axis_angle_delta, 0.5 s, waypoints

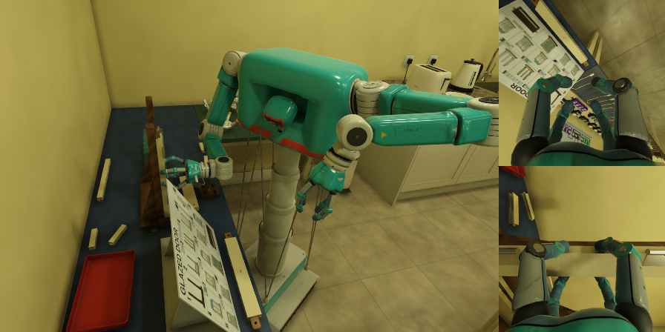R 459 -229 973, 82 -57 -1, -40 -58 71, 55, tips 0 -33 122, 33 0 122, 0 35 122, -35 0 122. L 410 301 1108, 29 -15 -95, -83 45 -33, 42, tips 0 27 123, 27 0 123, 0 -28 123, -28 0 123. Base. Camera 957 508 1585, -67 -50 -55, -63 77 7

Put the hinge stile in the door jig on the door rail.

right position: 0.0 0.0 -0.1; rotation: 0.84 0.54 0.03 0.4; gripper: 6.3; thumb: 0.0 -0.5 0.0; index: 0.5 0.0 0.0; middle: 0.0 0.5 0.0; ring: -0.5 0.0 0.0
left position: 0.0 0.0 0.0; gripper: 4.2; thumb: 0.0 0.0 0.0; index: 0.0 0.0 0.0; middle: 0.0 -0.1 0.0; ring: -0.1 0.0 0.0
base: 0.0 0.0 0.0
